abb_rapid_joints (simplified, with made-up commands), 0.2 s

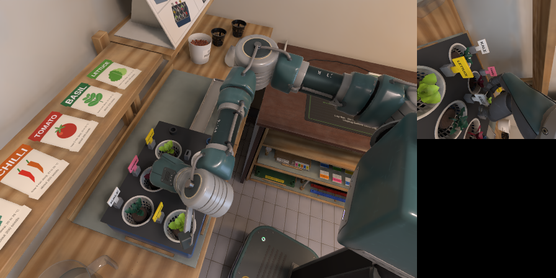R joints 91 0 -101 103 46 -107 75, 478 105 166, 17 -52 -84, 96 27 3, 23, tips 15 28 124, 24 65 125, 6 66 125, -10 40 64, -22 39 59. Torso joints 696. Base. Camera 277 320 731, 26 -53 -81, -87 -50 5
MoveAbsJ [90.6,-0.4,-101.0,103.4,46.2,-106.9,75.0], v10, fine, tool0;
g_MoveTo 22.7;
Set_thumb [14.7,27.9,124.1];
Set_index [23.7,65.4,124.9];
Set_middle [6.4,65.9,125.2];
Set_ring [-10.1,40.0,63.9];
Set_little [-21.6,39.2,58.6];
Set_torso [695.8];
Set_base [0.0,0.0,0.0];

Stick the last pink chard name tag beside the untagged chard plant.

MoveAbsJ [94.7,3.4,-100.3,106.8,49.8,-105.0,75.7], v150, fine, tool0;
g_MoveTo 22.6;
Set_thumb [14.8,27.9,124.1];
Set_index [23.7,65.9,124.9];
Set_middle [6.4,66.0,125.2];
Set_ring [-10.1,40.0,65.2];
Set_little [-21.3,39.2,58.9];
Set_torso [694.6];
Set_base [-0.2,0.1,0.0];
